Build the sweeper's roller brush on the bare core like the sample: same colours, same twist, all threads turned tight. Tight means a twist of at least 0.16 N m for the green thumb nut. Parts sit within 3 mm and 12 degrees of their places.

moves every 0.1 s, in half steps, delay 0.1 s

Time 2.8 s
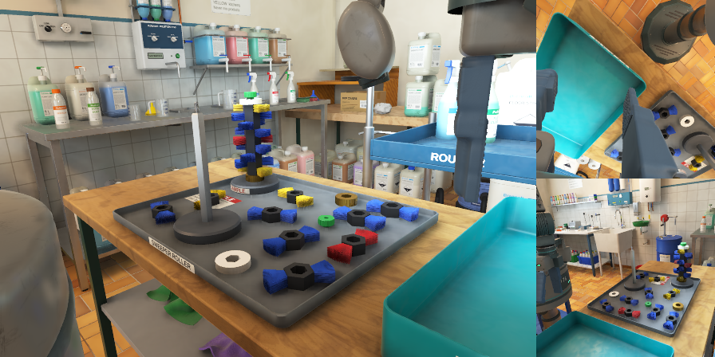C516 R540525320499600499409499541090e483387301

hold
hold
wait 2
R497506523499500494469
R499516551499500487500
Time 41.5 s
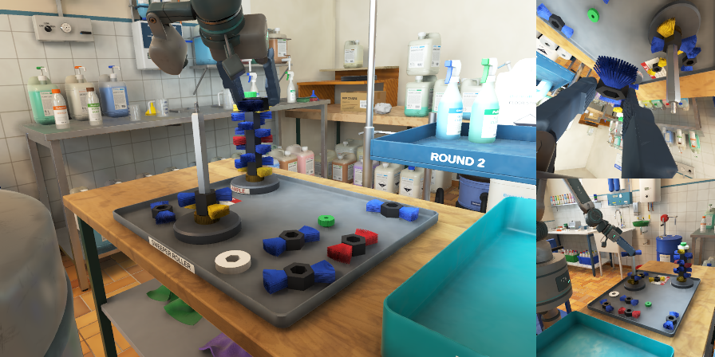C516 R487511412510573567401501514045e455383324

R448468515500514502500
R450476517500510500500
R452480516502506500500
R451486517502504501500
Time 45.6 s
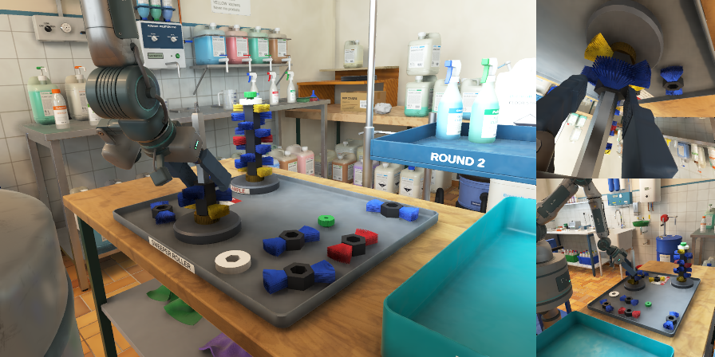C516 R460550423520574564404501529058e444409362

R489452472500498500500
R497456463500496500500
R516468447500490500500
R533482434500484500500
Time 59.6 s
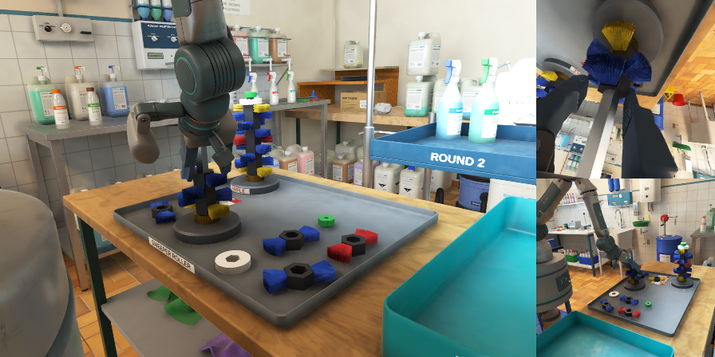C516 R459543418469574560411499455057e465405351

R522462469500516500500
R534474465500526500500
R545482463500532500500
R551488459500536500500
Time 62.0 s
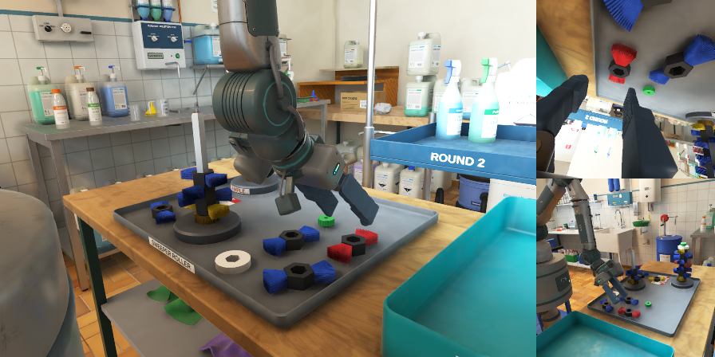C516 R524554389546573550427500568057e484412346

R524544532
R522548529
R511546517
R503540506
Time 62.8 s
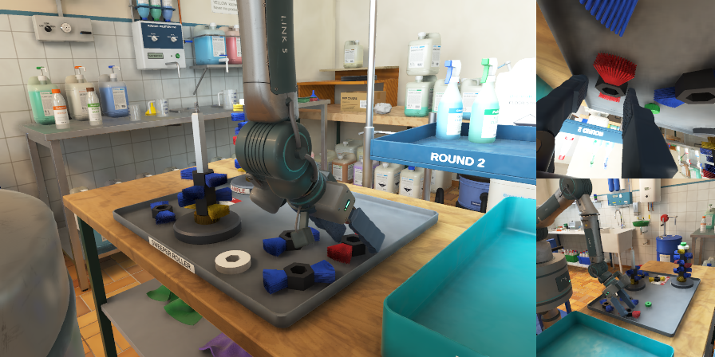C516 R529569396546573550427500568057e490428354

R499504499501502501497
hold
hold
hold
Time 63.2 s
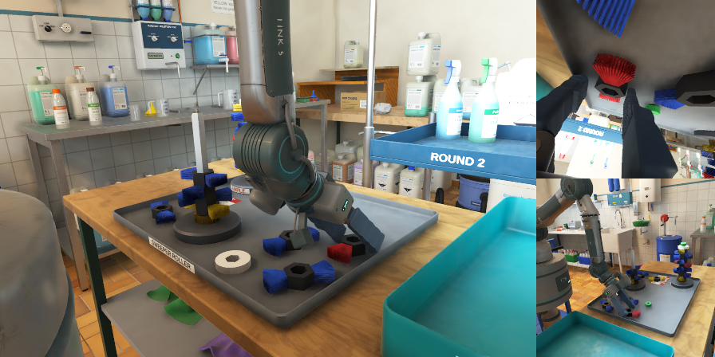C516 R529570396548573549427502568056e490428355

R496504501
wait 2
R496504501503500503460
R496504501504500504460
R496502501504500504460
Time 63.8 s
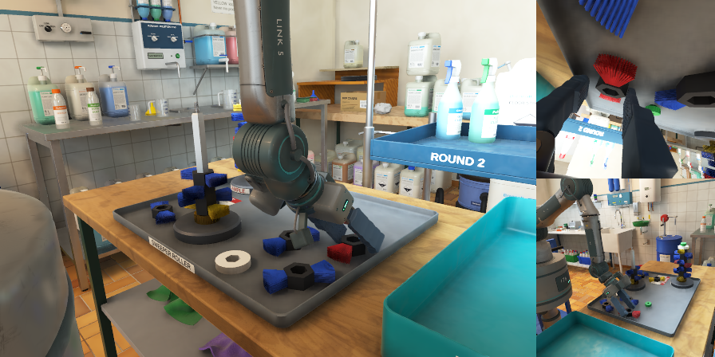C516 R529570396548573548427503568053e490428355

R499500499503500503460
R497500497501500501490
R497500500501500501490
R497486500501500501490
R497460500
R490432501503500506500
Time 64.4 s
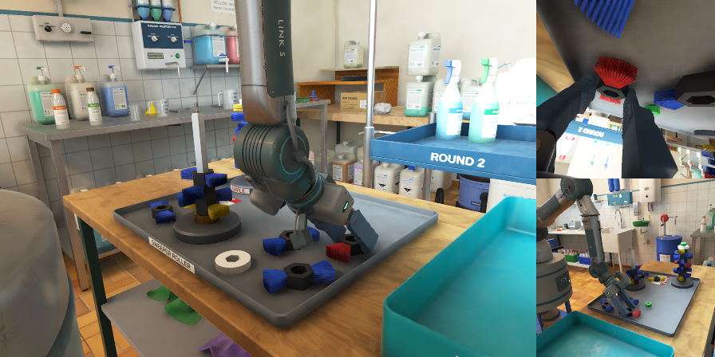C516 R529570396547573549427501568045e490428354

R476418503504502513500
R457414510505504523500
R441414515507506530500
R428414511505506534500
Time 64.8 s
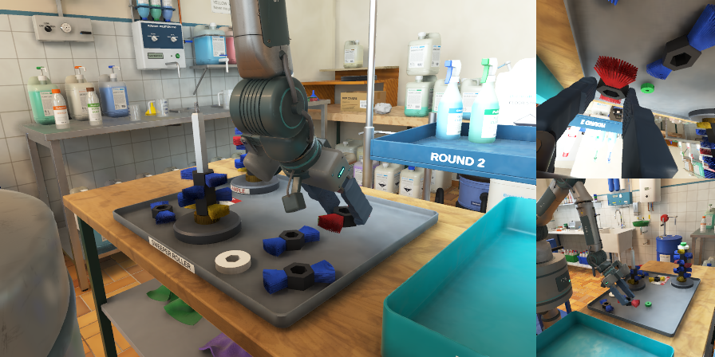C516 R525555398541576551429492570045e484413348

R424414505501506534500
R426412496496510529500
R432408486491514523500
R436404481488518519500
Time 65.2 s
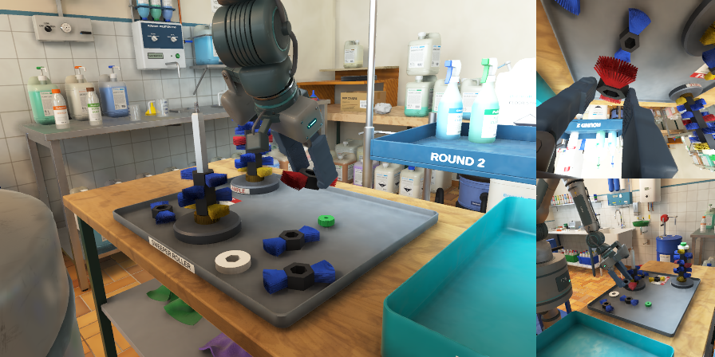C516 R510537399527583549437476574045e471396337

R439400481486520512500
R436404492484520509500
R428412508484518505500
R427428523484516501500
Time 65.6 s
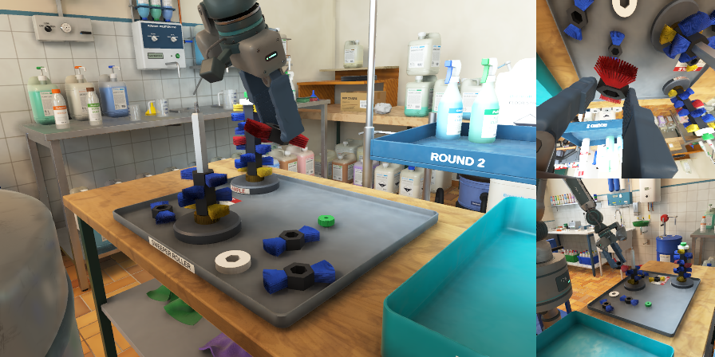C516 R498518395524589538450478584045e454382323

R435448532485516495500
R449466537485516489500
R466474540490516481500
R466478549494518476500
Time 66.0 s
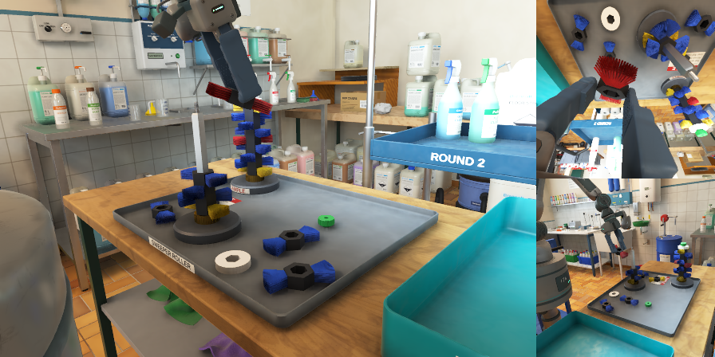C516 R486506401531592524460490591045e444380322

R452482559498518471500
R438486570500518468500
R430490574505516466500
R435494564507512471500
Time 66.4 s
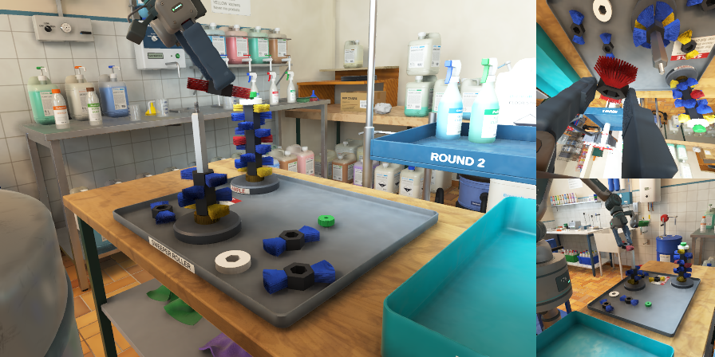C516 R479503412548586517469499595045e436384333

R450496547508506477500
R471496524505504487500
R488496507503502495500
hold
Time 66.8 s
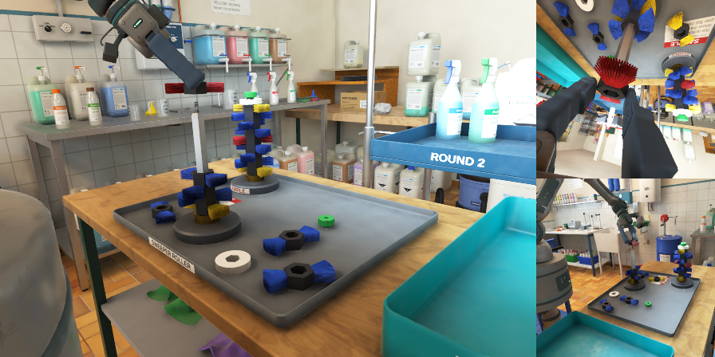C516 R466502424566574515477500597045e428391343

hold
hold
hold
R503498497
R505498495
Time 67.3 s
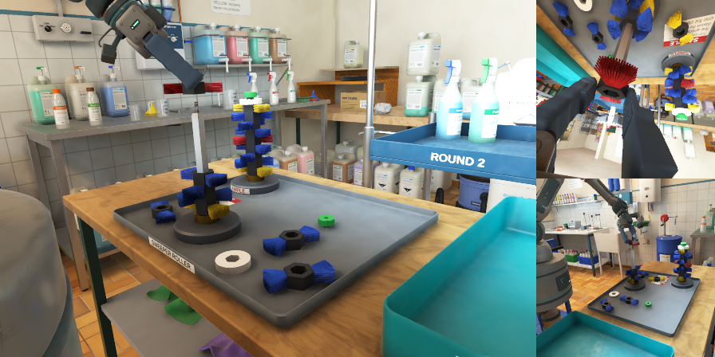C516 R466502425566573516477500597045e427391344

R505498495
R503498495
hold
hold
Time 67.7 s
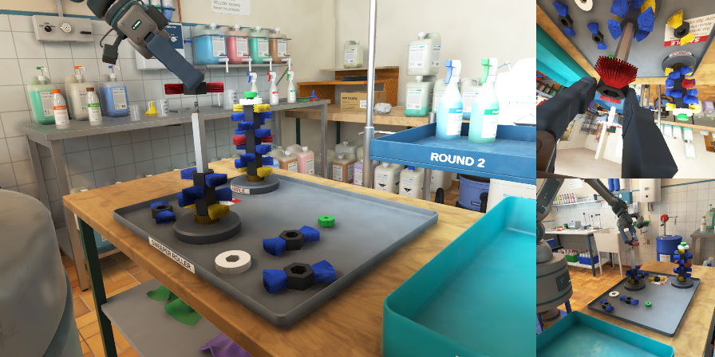C516 R466502424566573516477500597045e428391343

R502500498
R503516497
R503532495498500500500
R503538495
R503534497
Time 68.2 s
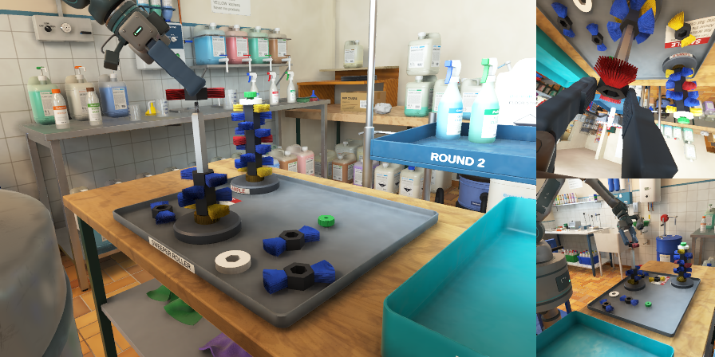C516 R467506424566573515477500597045e428392345

R501526496
R501520494
R501518496
R503526497
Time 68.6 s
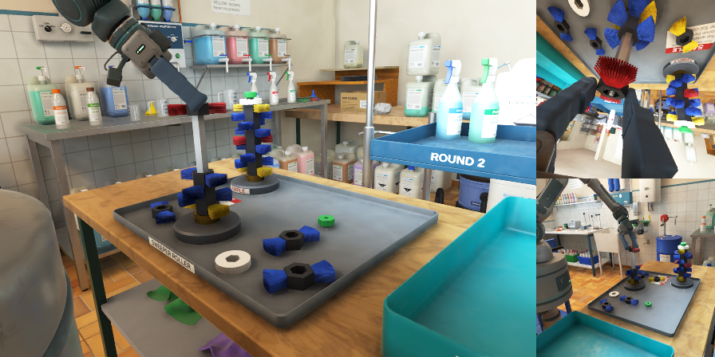C516 R467512424566573515477501597045e427395349

R503544497
R503562497
R503576497
R503580497
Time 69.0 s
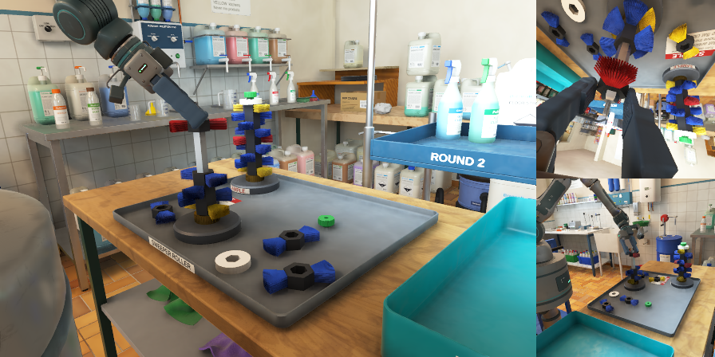C516 R467521424566573515477501597045e427400354

R503572497500498500500
R503556497
R503538497
R503526497
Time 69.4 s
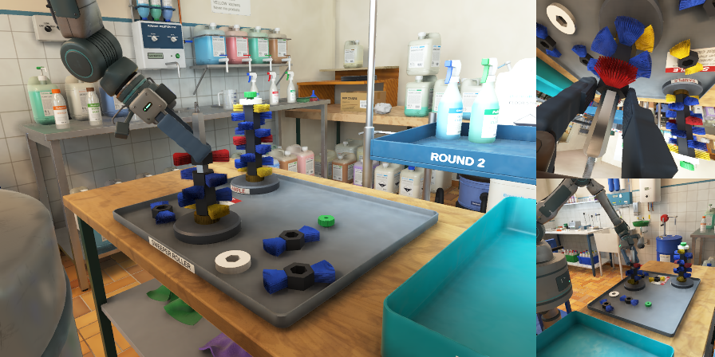C516 R467536424567573515477501597045e426408362

hold
R505502497
hold
hold
R505502497502500500513
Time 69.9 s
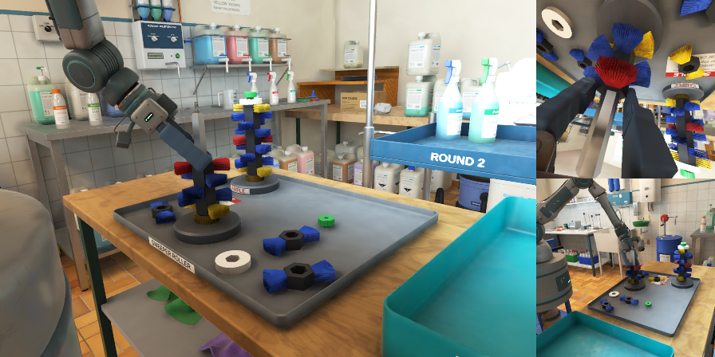C516 R467539424567573515477501597045e426411364

hold
hold
hold
R501496496500500500500
hold
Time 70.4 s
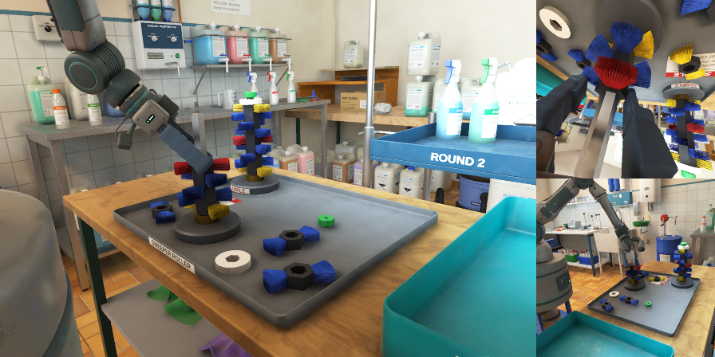C516 R467540424567573515477501597058e427411364

R495486497
R486468499
R482454500500500502500
R487452501
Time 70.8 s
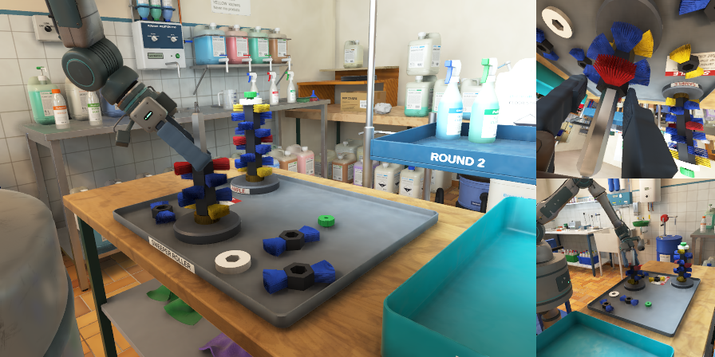C516 R466537424567573515477501597058e426409363

R509458504498504508500
R535462508498506516500
R559464510496508524500
R572464507496508530500
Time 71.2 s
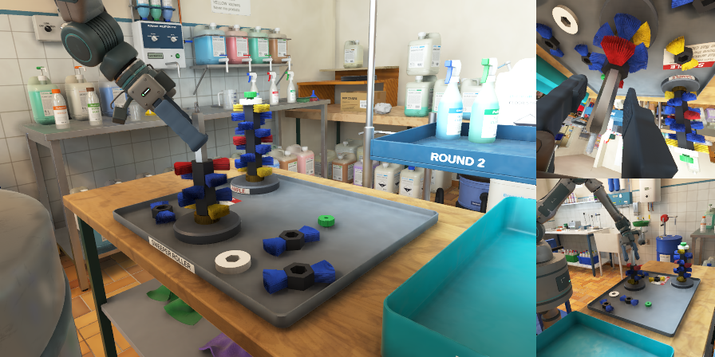C516 R465529425564576513478501598058e428404358

R575470503494506531500
R574476493494504531500
R569492477495500532500
R563508462497496530500
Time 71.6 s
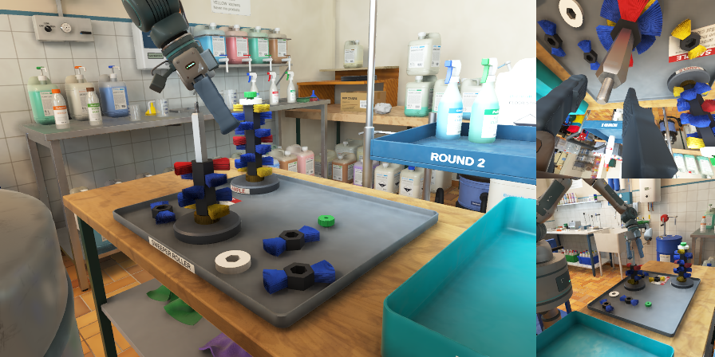C516 R482523426545589506484501599058e442400354

R558528447495492528500
R553548440495488528500
R546564442495486528500
R541574441493486525500
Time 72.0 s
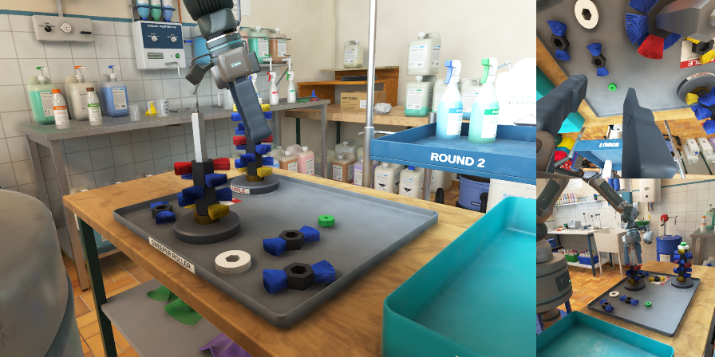C516 R494529417525597505479500598058e454399350

R536576443492488523500
R534576443494488523500
R529566450494488519500
R520550462496490513500
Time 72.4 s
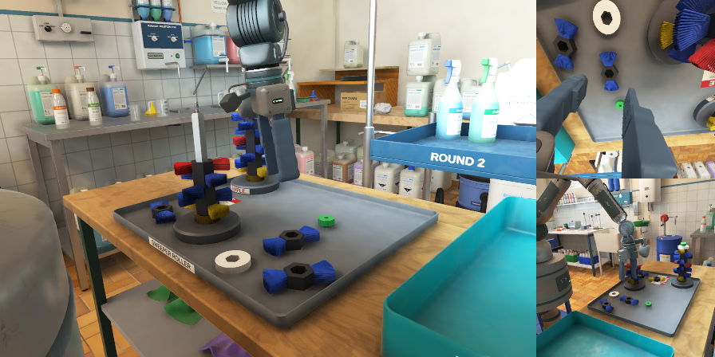C516 R502545406507600502470500596058e468406351

R509530478497494508500
R502512488
hold
hold
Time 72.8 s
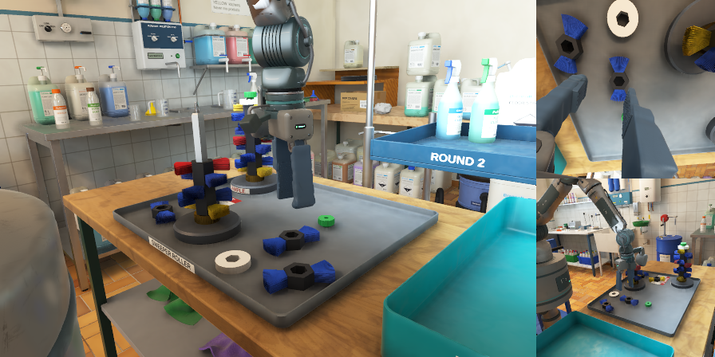C516 R505552400500600501466499594058e474411352

hold
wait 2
R497498501
hold
hold
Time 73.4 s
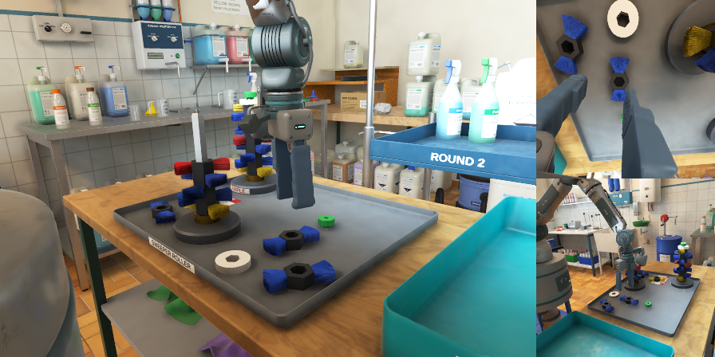C516 R505552400500600500466500594058e474411352

hold
R497518501500500500496
R496542505
R495562509
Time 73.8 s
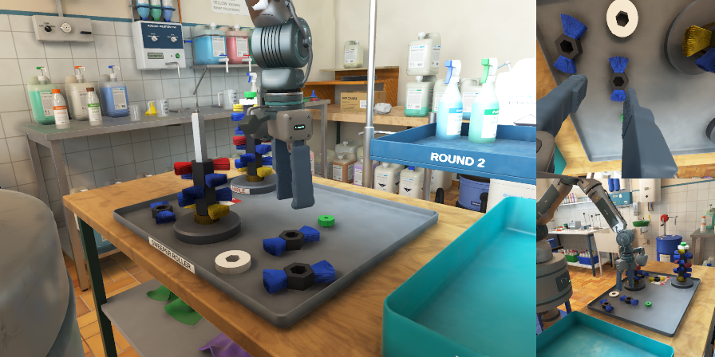C516 R504553401500600500466500594058e474412353

R497566509
R496558505500498500500
R497544501
R498530499
